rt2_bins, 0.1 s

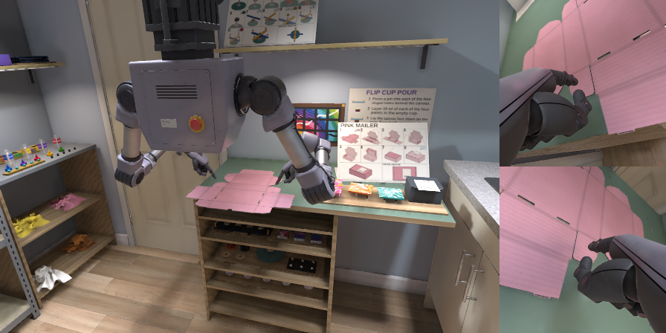R 419 -247 873, 6 -23 -97, 34 92 -19, 0, tips 33 78 96, 29 130 110, 5 44 75, -11 40 66, -27 37 61. L 421 229 875, 6 22 -97, -34 92 19, 0, tips 33 -78 95, 28 -128 112, 5 -44 74, -11 -40 66, -27 -37 60. Base. Camera -843 -442 1448, 89 28 -36, 29 -96 -4

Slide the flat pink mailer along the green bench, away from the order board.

0 121 133 127 129 129 118 255 128 128 128 128 129 127 128 128 128 128 128 128 128 128 128 131 130 126 124 126 127 255 128 128 128 128 127 127 128 128 128 128 128 128 128 128 128 128 128 128
